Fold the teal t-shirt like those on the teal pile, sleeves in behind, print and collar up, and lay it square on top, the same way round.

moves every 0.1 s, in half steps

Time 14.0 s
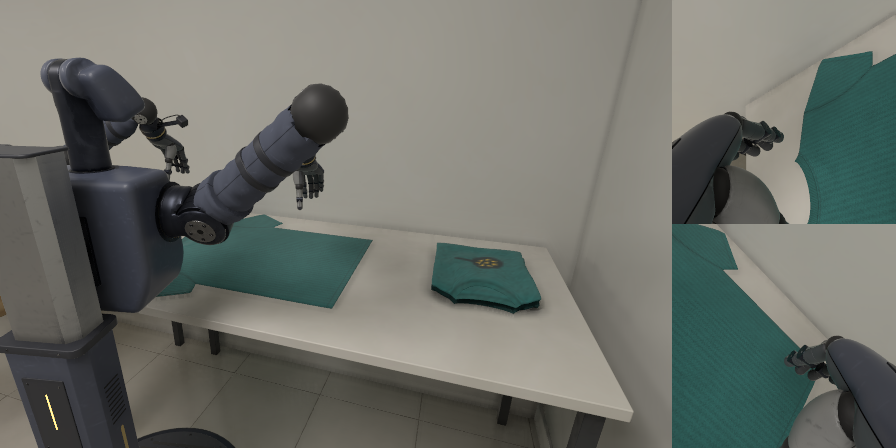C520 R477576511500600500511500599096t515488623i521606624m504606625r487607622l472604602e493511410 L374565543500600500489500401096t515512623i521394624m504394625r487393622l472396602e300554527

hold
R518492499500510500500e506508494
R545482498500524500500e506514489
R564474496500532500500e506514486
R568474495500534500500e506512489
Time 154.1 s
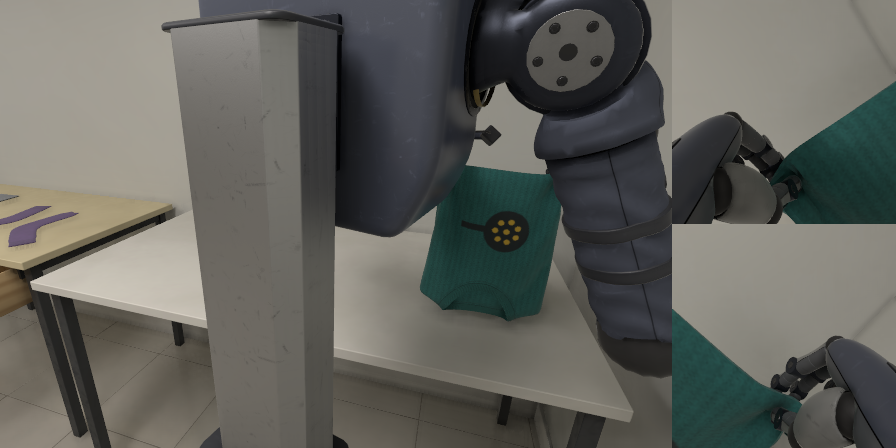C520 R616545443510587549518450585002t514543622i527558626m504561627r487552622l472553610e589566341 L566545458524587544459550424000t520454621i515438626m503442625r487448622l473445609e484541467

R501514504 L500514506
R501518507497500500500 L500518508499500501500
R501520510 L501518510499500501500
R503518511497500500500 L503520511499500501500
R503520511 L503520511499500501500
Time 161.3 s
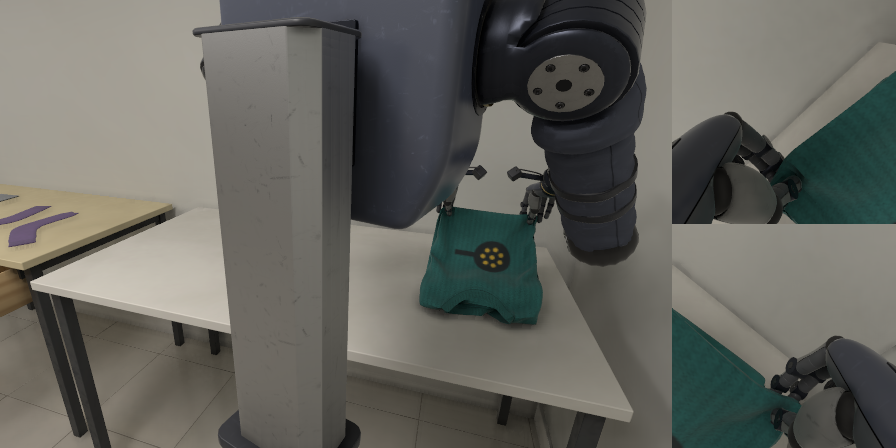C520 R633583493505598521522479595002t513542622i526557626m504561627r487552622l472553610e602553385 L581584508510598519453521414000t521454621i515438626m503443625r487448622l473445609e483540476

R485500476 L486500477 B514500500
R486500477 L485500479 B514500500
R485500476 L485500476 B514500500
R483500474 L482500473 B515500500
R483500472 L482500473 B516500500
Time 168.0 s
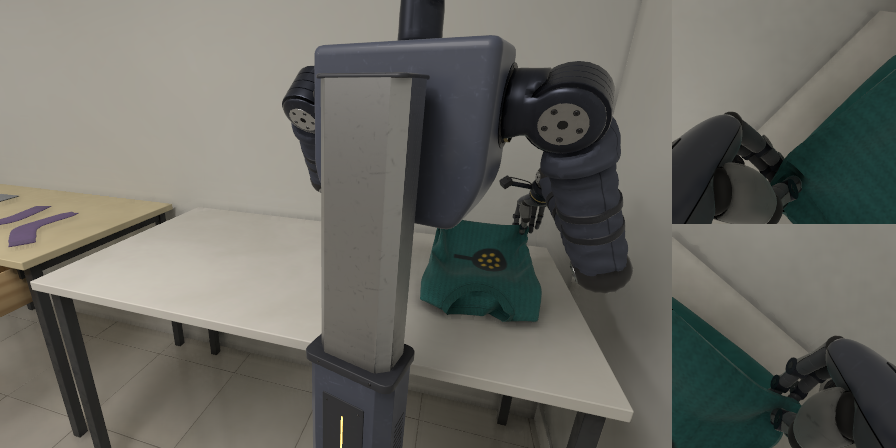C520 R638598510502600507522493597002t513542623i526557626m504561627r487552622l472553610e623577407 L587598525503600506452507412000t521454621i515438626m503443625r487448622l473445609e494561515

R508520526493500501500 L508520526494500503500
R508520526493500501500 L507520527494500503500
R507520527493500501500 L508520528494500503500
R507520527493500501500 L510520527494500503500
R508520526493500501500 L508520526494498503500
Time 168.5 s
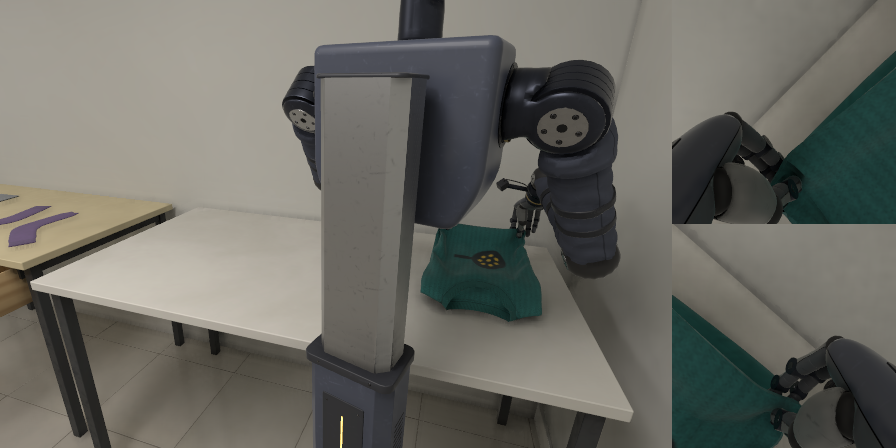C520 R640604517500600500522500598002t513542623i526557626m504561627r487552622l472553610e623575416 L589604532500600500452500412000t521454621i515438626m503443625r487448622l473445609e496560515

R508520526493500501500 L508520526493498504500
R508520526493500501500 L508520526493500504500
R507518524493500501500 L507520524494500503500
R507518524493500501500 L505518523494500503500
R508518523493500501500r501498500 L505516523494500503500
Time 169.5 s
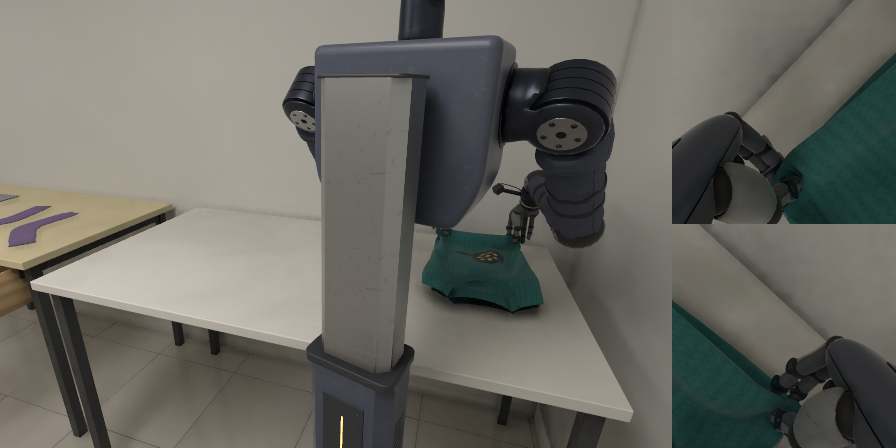C520 R643613528497599488522513597002t513541623i526557626m504560627r488551622l472552610e624566432 L593613543494599489452488413000t521454621i515438626m503443625r487448622l473445609e503558515

R504510516496500501500 L504510516497500503500
R503506509 L503506509
hold
hold
hold
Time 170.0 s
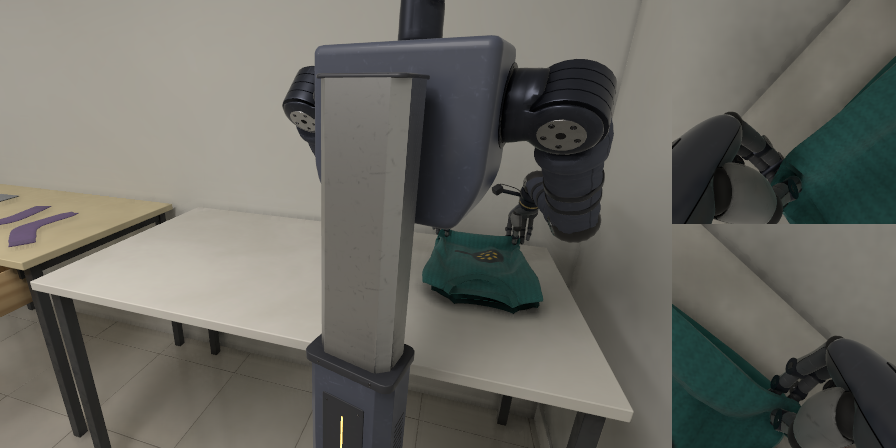C520 R644614530497599486522514597002t513541623i526557626m504560627r488551622l472552610e624564435 L593614545493599488453486413000t521454621i515438626m503443625r487448622l473445609e505558515

hold
R501504504 L500504503497500500500
R503506509497500500500 L503506506
R504508510 L504508507496500501500
R504508510497500500500t506533482 L504508507
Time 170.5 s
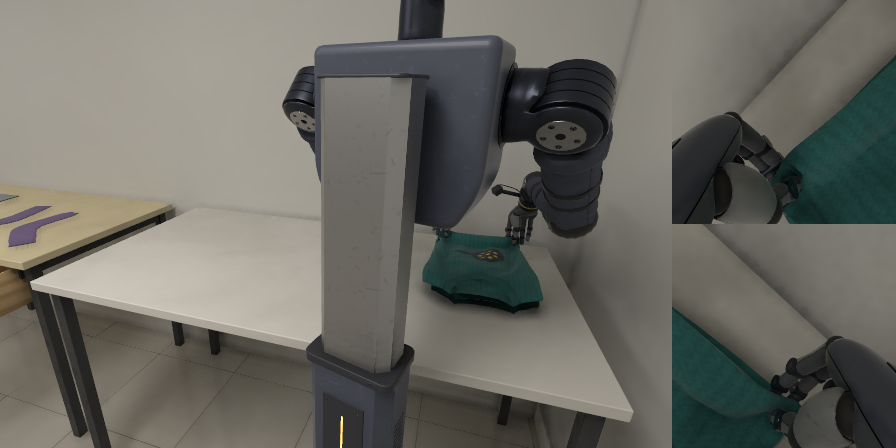C520 R645616531497599485522516596002t513541623i526557626m504560627r488551622l472552610e624563437 L594616546493599486453484413000t521454621i515438626m503443625r487448622l473445609e506558515

R504510510496500501500 L503510509497500503500
R504508513496500501500 L504510507496498501500
R504510513496500501500 L506510509496498501500
R506510514497500500500 L504510510497500503500
R506510511497500500500 L504510510497500503500
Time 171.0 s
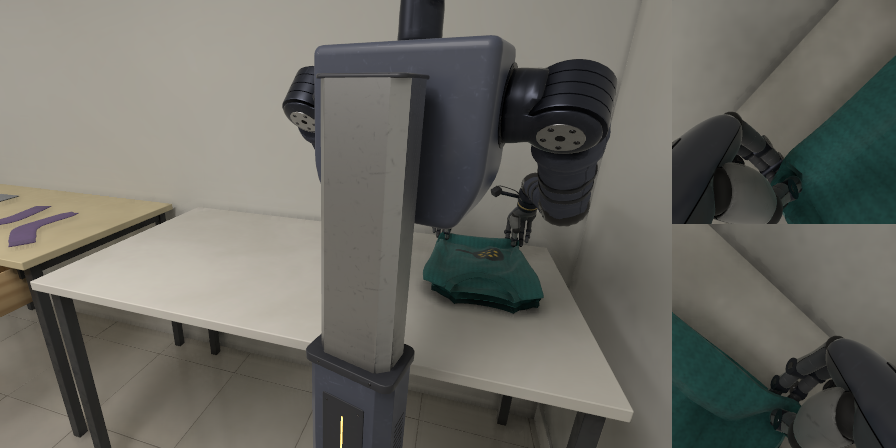C520 R646618534496598481522519596002t513541623i526557626m504560627r488551622l472552610e623558444 L595618548491598483453480414000t521455621i515438626m503443625r487448622l473445609e509557515

R507510510497498500500 L504510507496500501500
R506510509497500500500 L503508506
R504508507497500500500 L503508506499500501500
R501506504497500500500 L501506504499500501500
hold
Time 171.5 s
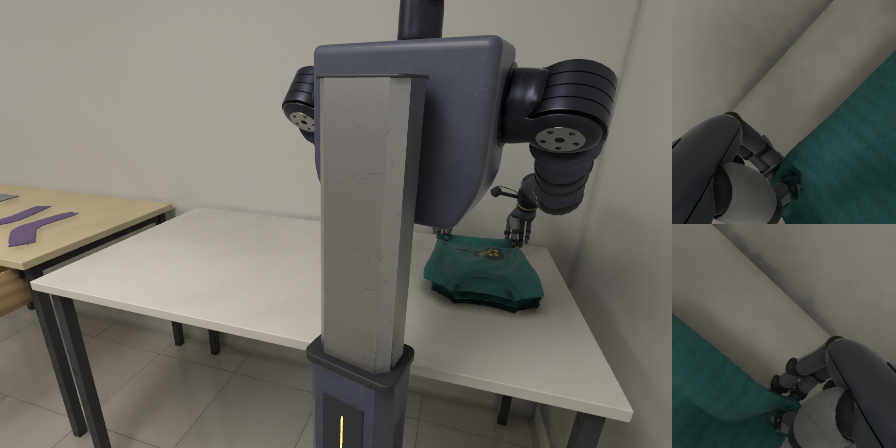C520 R646619536495598478521522595002t513541623i526557626m504561627r488551622l472552610e621553449 L595620549490597480453478414000t521454621i515438626m503443625r487448622l473445609e512556514

R501506501
L501504501
hold
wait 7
R503504503 L500502503
Rt505528486i494482492m501486493r500500499l500502500 L501502504t499477488i504522492m501509496
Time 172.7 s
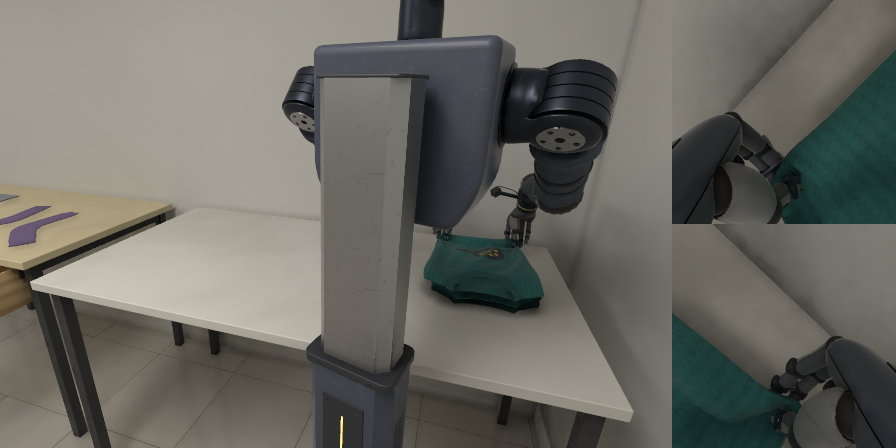C520 R647620536495598478521522595002t513541623i526557626m504561627r488551622l472552610e621553449 L595620549490597480453478414000t521454621i515438626m503443625r487448622l473445609e512556514

R501502504t503513495i494490496m501492496r500504499l500505500 L503502506t498484493i505519494m501507498r500498500l500499500
R501502504t502497501i495499499m500497498r500508500l500509500 L501502504t496500500i504510497m501500499r500494500l499494500
Rt502491501i497504499m500500498r500508500l499509500 L501500504t494511503i503502499m500496500r500492500l499492500
R503500503t503493501i498502499m500499498r500507500l500506500 L501498504t492512503i501501499r500493500l500493500
R501498504t502491500i498506499m500504498r500506500l500506500 Lt493513501i501497499m500494500r500494500l500494500e500492506
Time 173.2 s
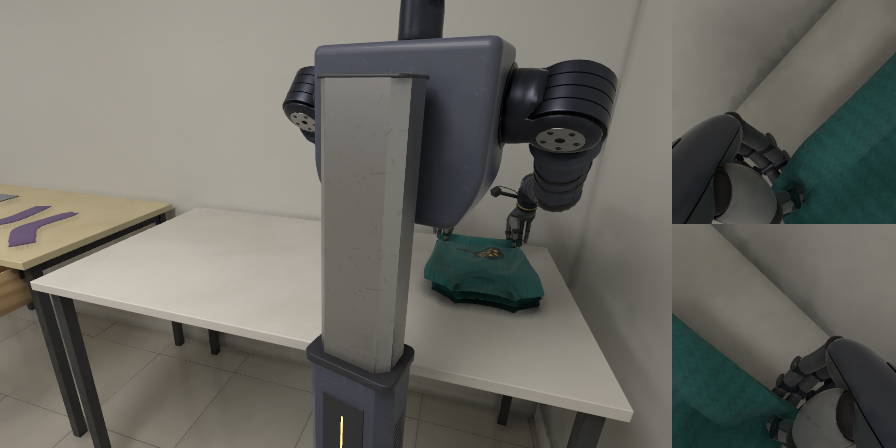C520 R647620537495598478521522595011t514534624i522560625m504560626r488559622l472561609e621552450 L596620550490597480454478414008t519463624i520439626m504440625r487441622l472439609e513556514

Rt501493500m500504499r500505500l501505500 L500498503t495509500m500497500
R499498501t501492500i500505500m500505500r500505500l500505500 Lt497510500i501495500m500496500r500495500l500495500
R500498503503500500500t500496501i501504501m500505501r500505500l500505500 L501498501501500499500t500505500i500496500m500497500r500496500l500496500
L503498503t502502500i500496500m500496500r500496500l500496500
R501500501t499498500i500504500m500505500r500504500l500505500 L501498504t502501500i500496500m500496500r500496500l500496500
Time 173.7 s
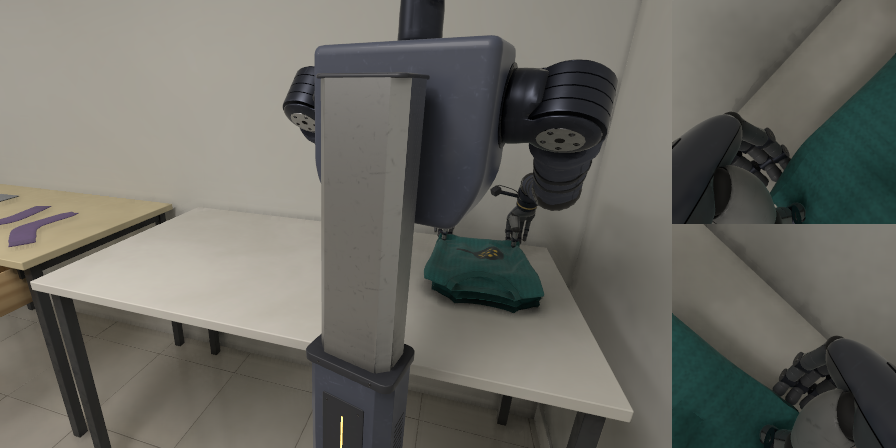C520 R647619538495598480521521595028t516524625i521568626m504568625r488568622l472570610e621552450 L596619551490598481454478414028t513476624i521433625m504433625r487433622l472431609e513555515

R501498501i500503500m500503500r500503500 Lm500496500r500496500l500496500
R500498503m500502500 L501498501t501503500i500496500m500496500r500496500l500496500
R500498503t500497500i500503500m500503500r500503500l500503500 L501498501m500496500r500496500l500496500
R500496503t500496500i500504500m500504500r500504500l500504500 L500496503503500500500t500503500i500497500m500497500r500497500l500496500
R501488504503500500500t500496500i500504500m500504500r500504500l500504500 L501488504t500504500i500496500m500497500r500496500l500496500
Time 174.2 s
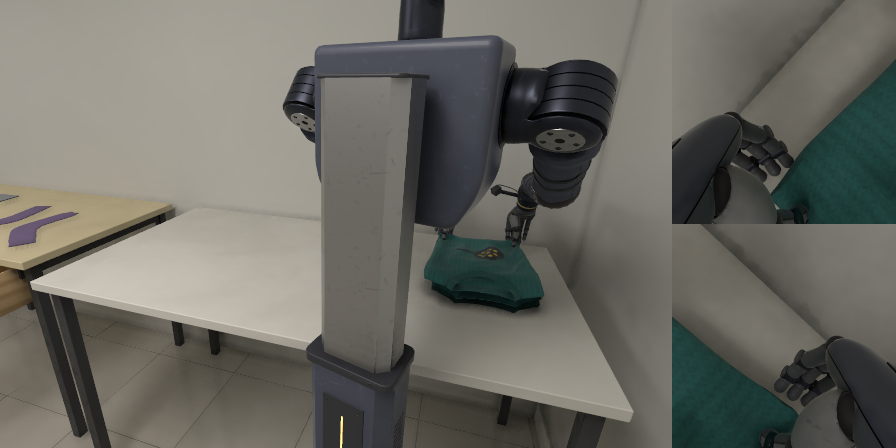C520 R647619538495598480521521595037t515521624i521573625m504573625r487573622l472575610e621550451 L596619552490598481453479414037t515479624i521427625m504427625r487426622l472424609e513554515

R501480504504500499500t500497500i500503500m500503500r500503500l500503500 L500482506504500499500t500504500m500497500
R503478503504500499500t500496500i500504500m500504500r500504500l500504500 L500478506t500504500i500496500m500496500r500496500l501497500
R504478501504500499500 L499478504504500499500t500504500i500497500l501497500
R504478501504500499500t500495500i500504500m500504500r500504500l500504500 L500476506504500496500t500504500i500496500m500496500r500496500l500496500
R503476503504500499500i500503500r500503500 L500476506504500496500t500503500l500497500
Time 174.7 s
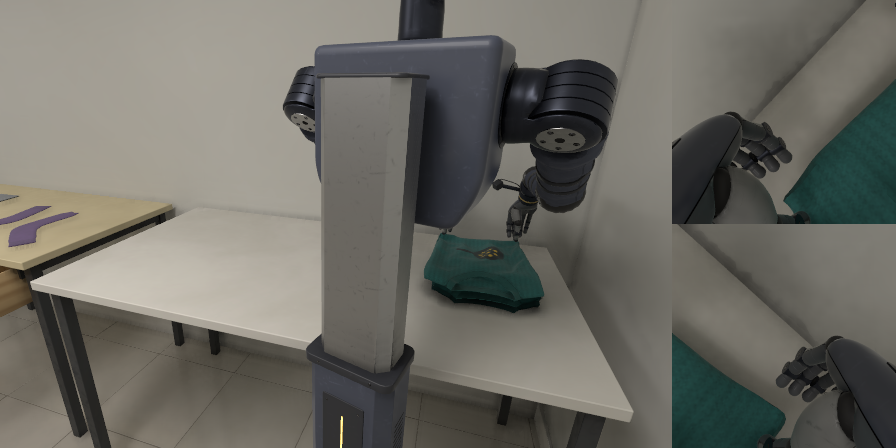C520 R648613539497599484521517596048t515516624i521578625m504578625r487579622l472581610e622552449 L596613553492599485453483413048t515485624i521422625m504422625r487421622l473419609e511553517

R500470500506500500500t500496500i500504500m500504500r500504500l500504500 L496470501506500497500t500504500i500496500m500496500r500496500l500496500
R497464491507500499500t500497500i500503500r500503500 L492464494506500497500m500497500r500497500l500497500
R497464486507500499500t500496500i500504500m500504500r500504500l501504500 L489460491506500497500t500504500i500496500m500496500r500496500l500497500
R496462487507500499500i500503500r500503500 L490460490506500497500l500497500
R497462489507500499500t500496500i500504500m500504500r500504500l500503499 L492462491507500496500t500504500i500496500m500496500r500496500l500497500
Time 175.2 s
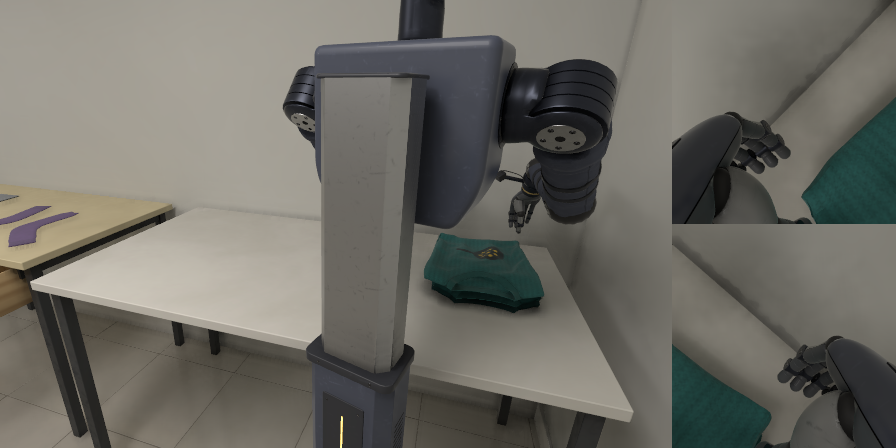C520 R648604538498599490522510597059t515510624i521584625m504584625r487584622l473588610e625557442 L595604553495599490453489413059t514490624i521416625m504416625r487416622l472413609e506553519

R496464490507500499500 L492466494506500497500
R497478491 L494478494l500499500
Rl500501500
L500500500500500500500
hold
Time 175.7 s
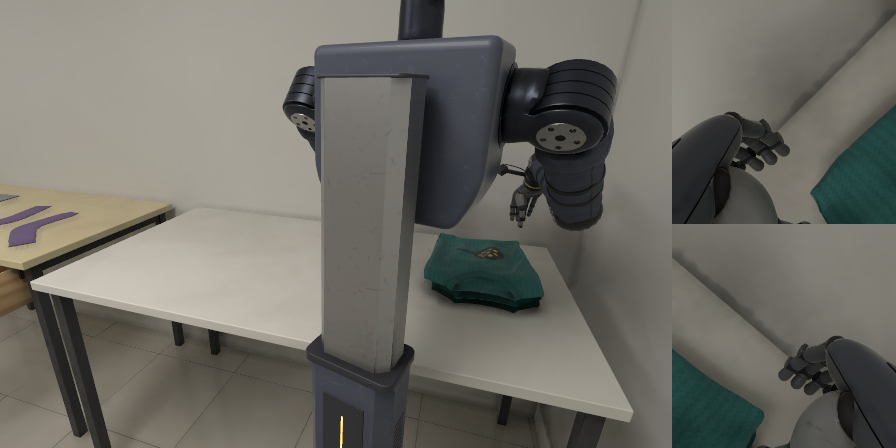C520 R647599536499600493522507597064t515507624i521586625m504586625r487587622l472590609e627559439 L593599552496600493453492412064t514493624i521414625m504413625r487413622l472411609e503552520

L500500500
hold
R499500501
hold
R499500501
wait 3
R496492493t500499500i500501500m500501500r500501500l500501500 L490490490501508499500t501501500i500499500m500499500r500499500l500499500
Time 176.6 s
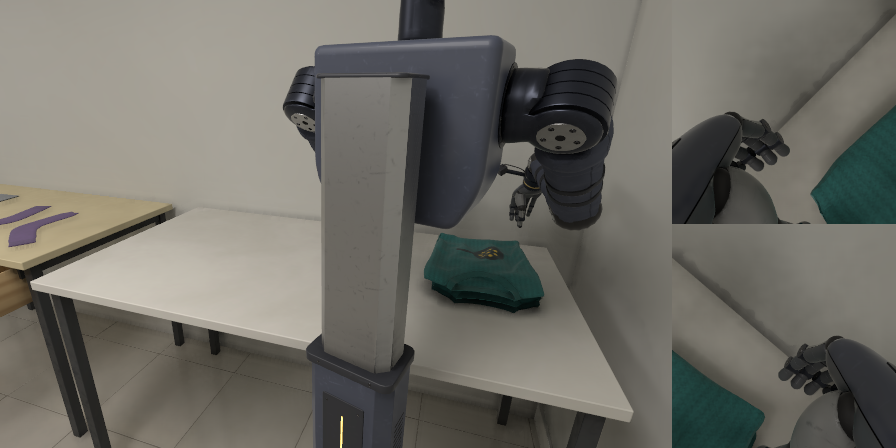C520 R647599537498600493522507597064t515507624i521586625m504587625r487587622l472589609e626559440 L593599552496600493453492412064t514493624i521414625m504413625r487413622l472411609e503552520

R492484483t500497500i500503500m500503500r500503500 L482480481501514499500t501503500i500497500m500497500r500497500l500498499
R489480477503500500500l500501500 L473472476501516499500e459492512
R489478474t500497500i500503500m500503500r500503500l500502499 L471470473501518499500t500503500i500497500m500497500r500497500l500496499e455488514
R489476474 L469468471503520497500
R488474473500500500500t500497500i500503500m500503500r500503500l500504499 L468466470501522496500t500503500i500497500m500497500r500497500l500494498
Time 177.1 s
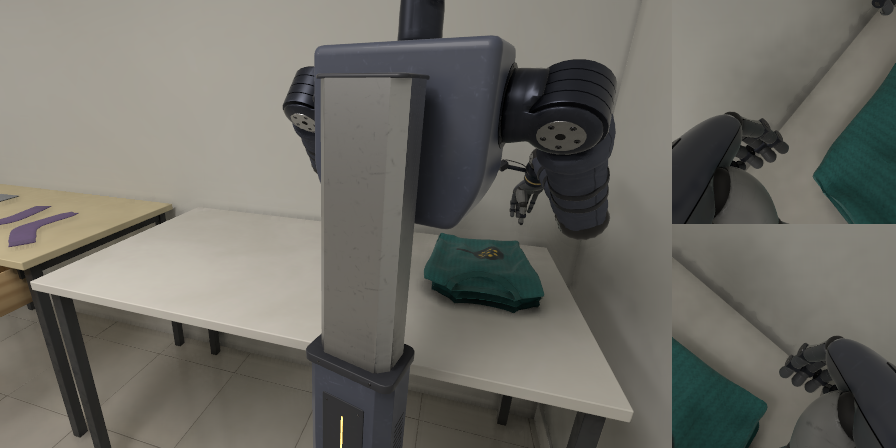C520 R645594531499600494522506597071t515504624i521590626m504590625r487591622l473590609e628562434 L587592546498600496440496420072t515496624i522410625m504410625r487409622l473410609e493550523

R486474472501500499500 L466464469500524497500t500503500
R485472470t500496500i500503500m500504500r500504500l500505498 L465462467500524497500t500504500i499497500m500496500r500497500l500496498
R485470470 L464460466500524497500
R483472469501500501500t500496500i500504500m500504500r500504500l500503499 L462460464501526499500t500504500i500496500m500496500r501496500l499497499
R485470467r500502500 L462460464503526497500
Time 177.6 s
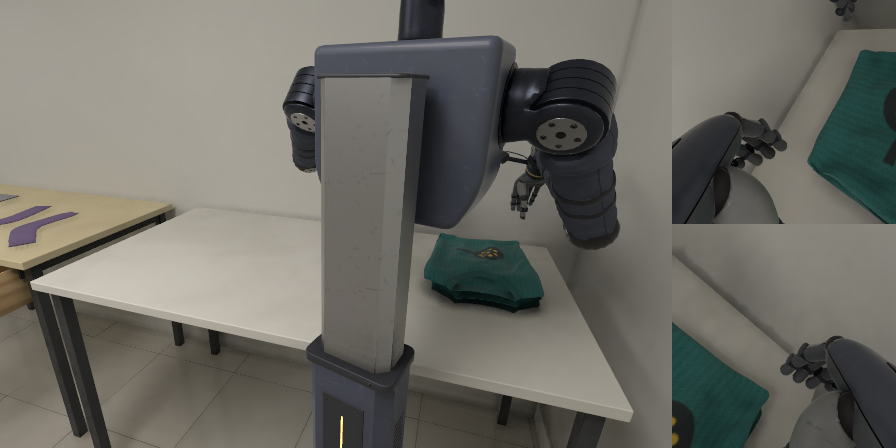C520 R641587524499600496522504598080t515499624i521594626m503595625r487595622l472596607e629565428 L579583538500600498425498434080t515501624i521406625m504405625r487406622l473407608e479547524

R486470466t500497500i500504500m501503500r500503500l500503499 L461458463501526496500t500503500i500496500m500497500r500496499l499494498
R485468467501500499500 L461458463500526497500t500502500
R483470469t500497500i500503500m500503500r500504500l500503499 L461458463500526497500t500503500i500497500m500497500r500497500l500496498
R485472467503500500500 L462460464501526499500
R485470467t500497500i500503500m500504500r500503500l500502499 L462460464501526499500t500503500i500497500m501496500r500497500l500496498
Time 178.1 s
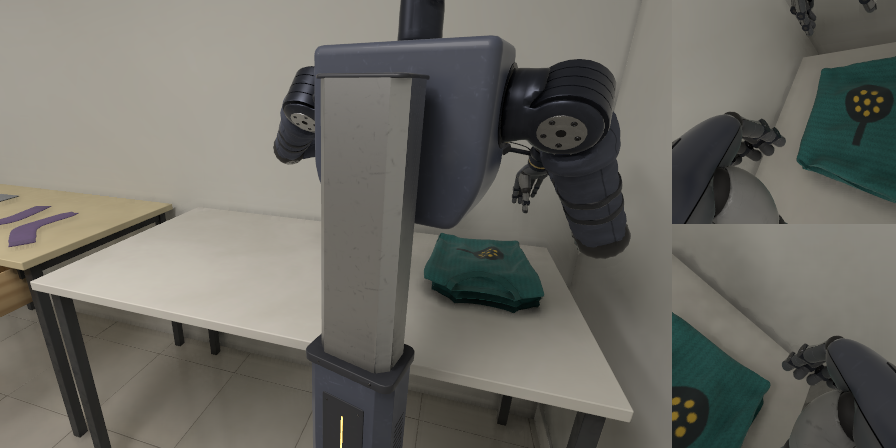C520 R636578515500600498522502598091t515494624i521600626m504599625r487601622l472599605e631567422 L567571527502600500410502457091t515506624i521400625m503400625r488400622l472401605e466541524

R486470469 L464460466501526496500
R486472472500500500500t501497499i500502499m500503500r500503500l500503498 L465462467501524496500t500503499i500498500m500497500r500497500l500497499
R485474473m500502500l500502499 L465464467500524497500i500499500e459468495
R485474473500500500500t500497499i500503499m500503500r500503500l500503498 L466464469501522499500t500503499i500498499m500497500r500497500l500498499e463466497
R488476473e510498487 L469466471501520499500
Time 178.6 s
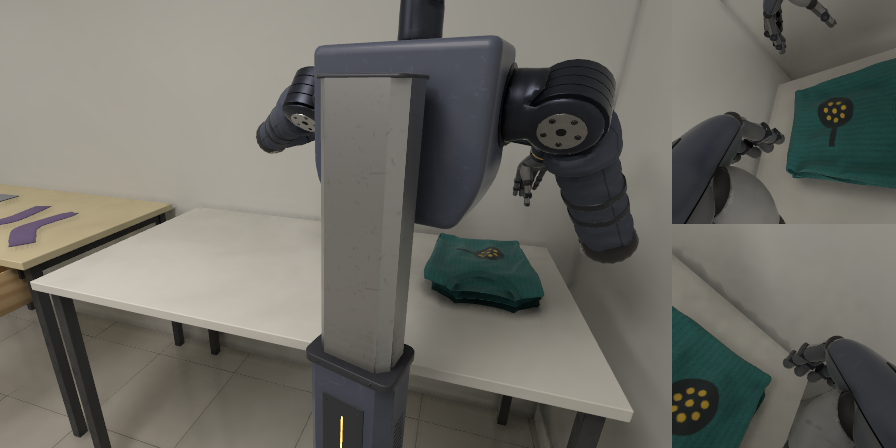C520 R632571507500600499522501598096t515490624i521604625m504604625r487605622l472601604e632568418 L558560518505600501403506478096t515510623i521397625m504396625r488395622l472398604e454533523

R489478474503500500500 L473470473500520497500t500502500i500497499m500497500r500498500l500497498
R490480479t500499500m500501500r500501500l499503498 L476474476500518497500
R490484482m500501500 L478476480501514499500m500499500r500499500
R496490490 L486486489500508500500l499498499
hold
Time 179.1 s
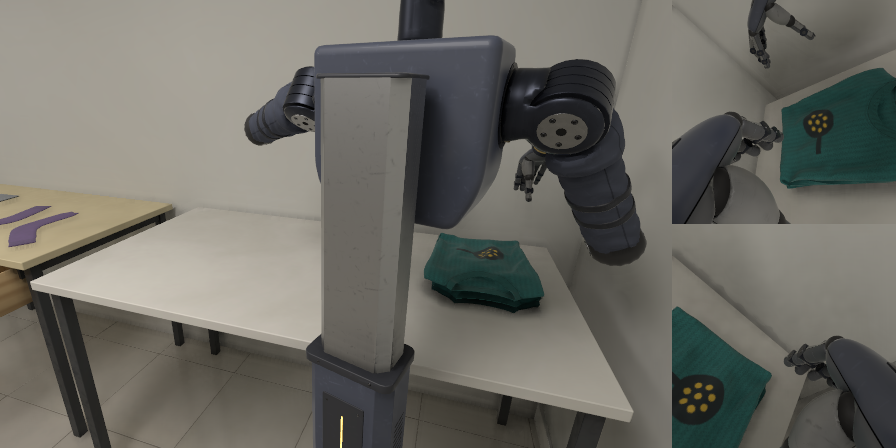C520 R630566502500600501522499598096t515488623i521605624m504606625r487607622l473601604e633568416 L552554512507600501401508492096t515512623i521394624m504393625r487393622l473398603e448528521

hold
R500500500 L501500501
hold
hold
hold
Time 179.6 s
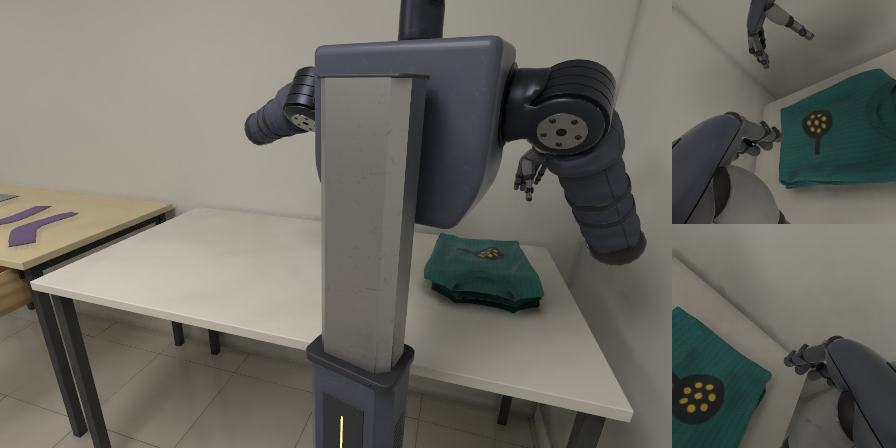C520 R630566502500600500522500598096t515488623i521605624m504606625r487607622l473601604e633568416 L552554512507600501401507492096t515512623i521394624m504393625r487393622l472396602e448528521

hold
hold
hold
hold
hold
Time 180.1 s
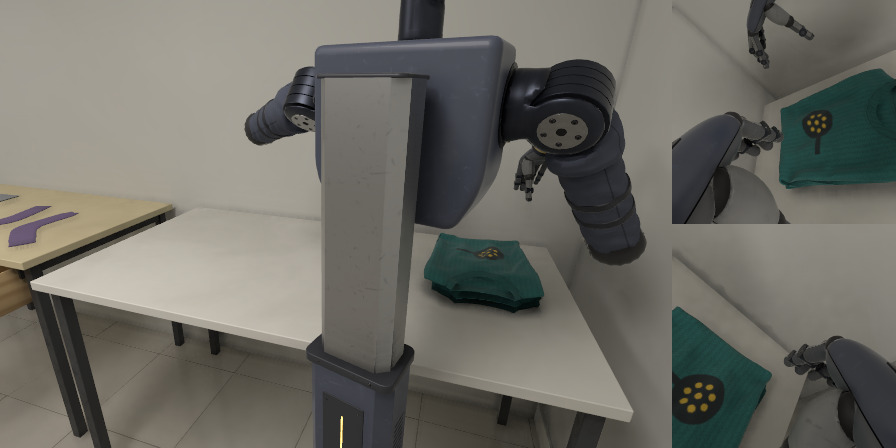C520 R630566502500600500522500598096t515488623i521605624m504606625r487607622l473601604e633568416 L552554512507600501401507492096t515512623i521394624m504393625r487393622l472396602e448528521

hold
hold
hold
hold
hold
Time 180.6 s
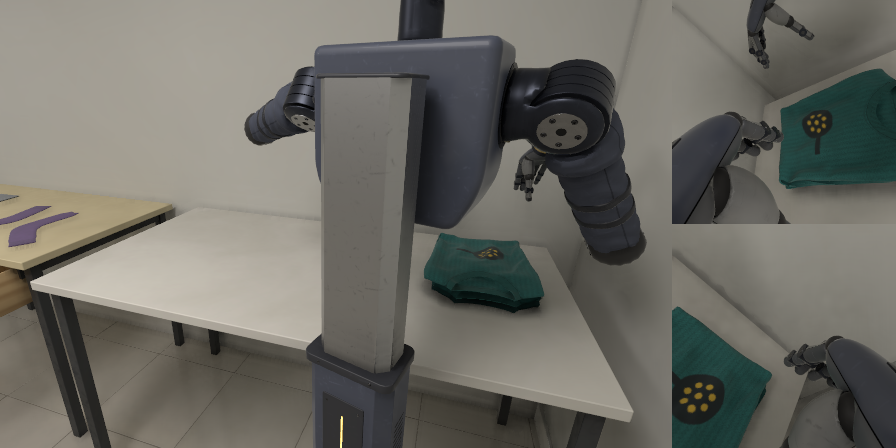C520 R630566502500600500522500598096t515488623i521605624m504606625r487607622l473601604e633568416 L552554512507600501401507492096t515512623i521394624m504393625r487393622l472396602e448528521

done
